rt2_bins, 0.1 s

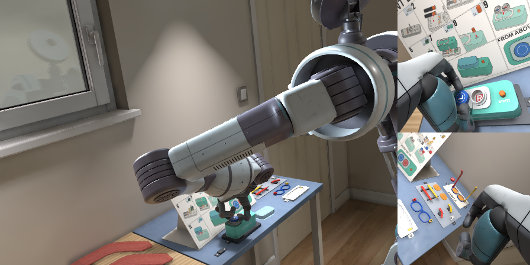R 505 -473 224, 0 0 -100, 88 48 0, 2, tips 24 42 133, 27 75 135, 9 54 93. L 482 133 66, 2 0 -100, -94 -35 -1, 16, tips 25 -32 132, 26 -85 134, 9 -54 90. Base. Camera -361 1078 740, 69 -68 -24, -72 -68 -14

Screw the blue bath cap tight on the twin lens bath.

0 128 128 128 128 128 128 249 128 128 128 128 128 128 128 128 128 128 128 128 128 127 137 223 128 126 128 128 128 128 128 128 128 128 128 128
